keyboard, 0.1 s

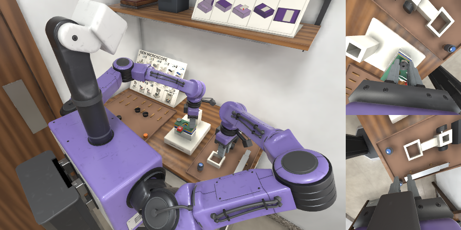R 209 640 525, 0 100 0, 72 0 70, 22. L 97 669 728, 1 100 1, -14 1 -99, 23. Base. Camera 812, 0 64 77, 100 0 0

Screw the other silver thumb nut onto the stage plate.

L> k1 x6
